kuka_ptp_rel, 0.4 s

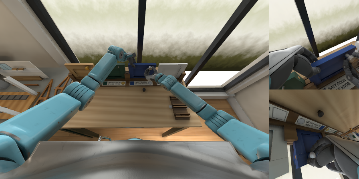R joints 33 27 -47 90 17 -28 -101, 613 -117 162, 100 1 0, 0 76 -65, 22, tips 15 27 125, 24 64 125, 7 65 125. L joints 55 0 -35 57 26 -57 39, 648 4 172, 0 -42 -91, -100 -1 0, 13, tips 15 -32 124, 25 -60 125, 7 -60 125. Torso joints 387. Base. Head 0 56. Camera 114 0 631, 56 0 -83, 0 -100 0

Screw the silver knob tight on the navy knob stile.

R: PTP_REL {A1 9.80, A2 -5.68, A3 -13.31, A4 -1.39, A5 -17.44, A6 -32.33, A7 -12.94}
R: GRIP(29.7)
R: SET_thumb({thumb_x 0.1, thumb_y -4.9, thumb_z 0.3})
R: SET_index({index_x 0.2, index_y 4.2, index_z 0.0})
R: SET_middle({middle_x 0.0, middle_y 3.1, middle_z 0.1})
L: GRIP(0.0)
L: SET_thumb({thumb_x 1.2, thumb_y -0.4, thumb_z -0.7})
